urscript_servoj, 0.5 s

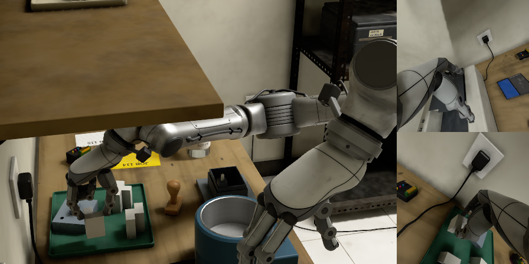R joints 43 58 -25 80 45 -73 35, 753 -538 88, 0 0 -100, 95 -30 0, 21, tips 14 23 134, 16 74 135, 7 47 76, -10 44 68. L joints 102 36 -63 78 -110 90 -118, 673 -27 318, 0 0 -100, -100 0 0, 104, tips 9 10 133, 25 -112 135, 6 -113 135, -11 -113 131. Torso joints 633. Base. Camera 1039 397 773, -44 -77 -47, -87 49 0
servoj([0.7476, 1.0083, -0.4300, 1.3935, 0.7920, -1.2752, 0.6120]) # right
rq_move(204) # right
set_thumb([0.014, 0.023, 0.134]) # right
set_index([0.016, 0.074, 0.135]) # right
set_middle([0.007, 0.047, 0.076]) # right
set_ring([-0.010, 0.044, 0.068]) # right
servoj([1.7770, 0.6331, -1.1078, 1.3651, -1.9178, 1.5631, -2.0607]) # left
rq_move(0) # left
set_thumb([0.009, 0.010, 0.133]) # left
set_index([0.025, -0.112, 0.135]) # left
set_middle([0.006, -0.113, 0.135]) # left
set_ring([-0.011, -0.113, 0.131]) # left
set_torso([0.633])
set_base([0.000, 0.000, 0.0000])

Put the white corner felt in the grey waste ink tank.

servoj([0.7476, 1.0617, -0.3806, 1.5839, 0.6726, -1.5933, 0.9902]) # right
rq_move(214) # right
set_thumb([0.014, 0.027, 0.133]) # right
set_index([0.016, 0.072, 0.135]) # right
set_middle([0.007, 0.047, 0.077]) # right
set_base([0.000, 0.000, -0.0002])
